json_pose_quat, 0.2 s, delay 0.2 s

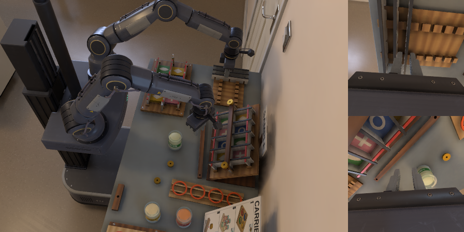R 522 -150 131, 0 0 -100, -64 -76 0, 26. L 637 224 64, 0 0 -100, -7 -100 0, 16. Base. Camera 482 -830 1245, -5 55 -83, 99 11 1
{"right": {"position": [0.522, -0.150, 0.131], "rotation": [0.000, 0.939, -0.343, -0.001], "gripper": 0.026}, "left": {"position": [0.637, 0.224, 0.064], "rotation": [0.001, 0.999, -0.034, 0.001], "gripper": 0.016}, "base": [0.000, 0.000, 0.000]}

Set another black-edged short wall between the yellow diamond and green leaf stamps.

{"left": {"position": [0.637, 0.224, 0.039]}}
